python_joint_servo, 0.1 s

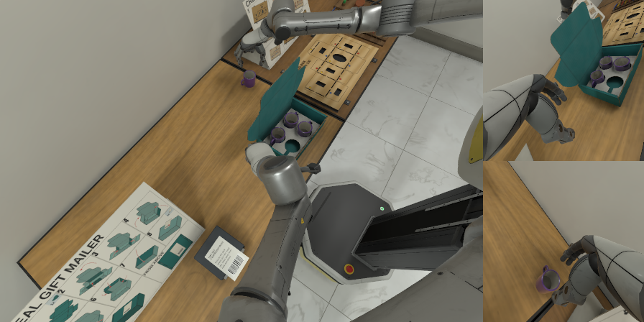R joints 48 22 -44 60 46 -50 4, 792 -132 852, -1 0 -100, 85 52 -1, 66, tips 12 10 134, 25 92 136, 6 92 136, -11 43 71. L joints 53 79 -103 133 0 -39 84, 460 248 928, 0 0 -100, -87 50 0, 61, tips 12 -12 134, 25 -89 135, 7 -89 135, -11 -43 71. Torso joints 834. Base. Camera 332 471 1548, 28 -30 -91, -79 -62 -4
right.servo_j([0.834, 0.376, -0.760, 1.049, 0.795, -0.865, 0.070])
right.gripper.move(0.066)
right.move_thumb(0.012, 0.010, 0.134)
right.move_index(0.025, 0.092, 0.136)
right.move_middle(0.006, 0.092, 0.136)
right.move_ring(-0.011, 0.043, 0.071)
left.servo_j([0.932, 1.377, -1.795, 2.318, 0.002, -0.676, 1.460])
left.gripper.move(0.061)
left.move_thumb(0.012, -0.012, 0.134)
left.move_index(0.025, -0.089, 0.135)
left.move_middle(0.007, -0.089, 0.135)
left.move_ring(-0.011, -0.043, 0.071)
torso.move(0.834)
base.move(0.000, 0.000, 0.000)

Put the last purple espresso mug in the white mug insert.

right.servo_j([0.845, 0.330, -0.773, 0.932, 0.801, -0.783, 0.025])
right.move_thumb(0.012, 0.009, 0.134)
right.move_middle(0.007, 0.091, 0.136)
left.servo_j([0.932, 1.377, -1.795, 2.320, 0.001, -0.677, 1.461])
left.gripper.move(0.060)
left.move_index(0.025, -0.090, 0.135)
left.move_middle(0.007, -0.090, 0.135)
left.move_ring(-0.011, -0.044, 0.071)
